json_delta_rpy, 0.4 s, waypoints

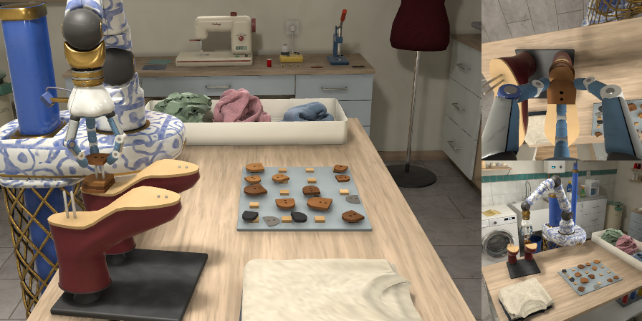R 110 -412 247, -1 -1 -100, 62 79 -1, 43, tips 0 -30 146, 25 15 146, -26 14 146. Base. Camera 436 -1460 637, -3 93 -36, 100 3 -2

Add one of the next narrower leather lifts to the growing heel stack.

{"arm": {"position": {"x": -2.0, "y": -0.1, "z": -24.0}, "rotation": {"roll": 0.0, "pitch": 0.2, "yaw": 0.0}, "grip": 0.20, "thumb": {"thumb_x": 0.0, "thumb_y": 12.2, "thumb_z": -3.8}, "index": {"index_x": -15.4, "index_y": -8.4, "index_z": -6.0}, "middle": {"middle_x": 15.7, "middle_y": -9.4, "middle_z": -6.2}}, "base": {"forward": 0.6, "left": 0.0, "turn_left": 0.0}}
